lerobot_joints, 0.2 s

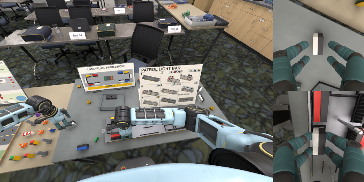R joints 41 15 -81 107 43 -97 82, 303 21 924, 0 0 -100, 100 5 0, 20, tips 19 -17 130, 19 20 131, -19 18 131, -19 -18 131. L joints 67 73 -96 98 -102 62 51, 418 387 918, 0 0 -100, 92 39 0, 39, tips 19 27 131, 19 -28 131, -19 -28 131, -19 28 131. Torso joints 841. Base. Camera 127 -9 1534, 60 -9 -79, -15 -99 0
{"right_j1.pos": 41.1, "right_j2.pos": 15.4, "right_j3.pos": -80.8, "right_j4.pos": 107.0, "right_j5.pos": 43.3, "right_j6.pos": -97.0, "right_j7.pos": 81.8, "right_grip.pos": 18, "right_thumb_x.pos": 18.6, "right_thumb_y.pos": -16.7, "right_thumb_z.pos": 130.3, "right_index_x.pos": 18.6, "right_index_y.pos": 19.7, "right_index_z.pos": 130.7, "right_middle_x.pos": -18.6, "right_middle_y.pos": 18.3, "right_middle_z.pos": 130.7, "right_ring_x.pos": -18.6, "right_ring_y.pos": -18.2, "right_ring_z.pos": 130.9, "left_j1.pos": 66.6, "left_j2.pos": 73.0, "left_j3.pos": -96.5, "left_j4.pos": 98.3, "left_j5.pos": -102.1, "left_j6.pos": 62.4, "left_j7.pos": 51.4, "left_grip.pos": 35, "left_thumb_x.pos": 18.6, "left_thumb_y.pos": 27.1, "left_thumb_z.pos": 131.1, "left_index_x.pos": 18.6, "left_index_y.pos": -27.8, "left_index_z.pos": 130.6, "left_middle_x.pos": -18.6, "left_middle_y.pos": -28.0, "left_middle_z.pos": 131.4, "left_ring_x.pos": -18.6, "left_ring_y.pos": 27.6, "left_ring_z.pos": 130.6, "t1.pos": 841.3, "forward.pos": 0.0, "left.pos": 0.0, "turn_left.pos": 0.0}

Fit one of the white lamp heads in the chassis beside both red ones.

{"right_j1.pos": 40.7, "right_j2.pos": 15.6, "right_j3.pos": -81.3, "right_j4.pos": 106.7, "right_j5.pos": 42.4, "right_j6.pos": -96.4, "right_j7.pos": 82.2, "right_grip.pos": 5, "right_thumb_x.pos": 18.6, "right_thumb_y.pos": -4.4, "right_thumb_z.pos": 125.7, "right_index_x.pos": 18.6, "right_index_y.pos": -0.8, "right_index_z.pos": 122.9, "right_middle_x.pos": -18.6, "right_middle_y.pos": -1.0, "right_middle_z.pos": 122.6, "right_ring_x.pos": -18.6, "right_ring_y.pos": 0.7, "right_ring_z.pos": 123.0, "left_j1.pos": 66.6, "left_j2.pos": 73.0, "left_j3.pos": -96.4, "left_j4.pos": 98.3, "left_j5.pos": -102.1, "left_j6.pos": 62.4, "left_j7.pos": 51.5, "left_grip.pos": 35, "left_thumb_x.pos": 18.6, "left_thumb_y.pos": 27.0, "left_thumb_z.pos": 131.1, "left_index_x.pos": 18.6, "left_index_y.pos": -27.1, "left_index_z.pos": 130.6, "left_middle_x.pos": -18.6, "left_middle_y.pos": -27.9, "left_middle_z.pos": 131.5, "left_ring_x.pos": -18.6, "left_ring_y.pos": 27.7, "left_ring_z.pos": 130.5, "t1.pos": 841.3, "forward.pos": -0.2, "left.pos": -0.2, "turn_left.pos": 0.0}
